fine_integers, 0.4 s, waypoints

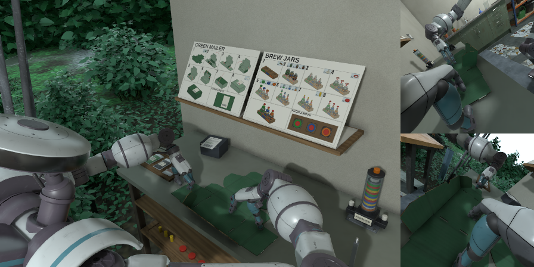R 747 -140 21, 1 2 -100, 12 99 2, 119, tips 22 -13 152, 30 130 154, 6 130 154. L 769 208 7, -2 -12 -99, 15 98 -12, 26, tips 24 -26 133, 25 -90 135, 8 -54 93. Camera -79 -652 918, 67 58 -46, 63 -77 -7
74731,-14028,2095,1924,31248,311,11900,2163,-1344,15161,2983,12981,15352,584,13038,15443,76900,20824,717,-2429,-31178,1925,2606,2403,-2582,13327,2477,-9031,13509,847,-5426,9321

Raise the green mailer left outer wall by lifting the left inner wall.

74778,-14032,979,2003,31379,-383,11877,2168,-1345,15161,2996,12954,15362,284,13280,15498,77114,20755,-146,-2424,-31186,1897,2680,2394,-2565,13325,2406,-8962,13575,846,-5448,9259
